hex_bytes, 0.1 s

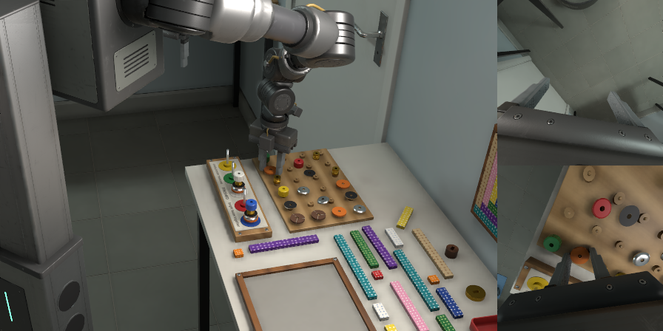R 91 983 1419, 0 100 0, 88 0 -48, 35. L -201 840 1739, 0 100 0, -88 0 48, 110. Camera 1010, 2 57 82, 100 -3 0

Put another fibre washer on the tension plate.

800800800800800800CBC800800800800800800000
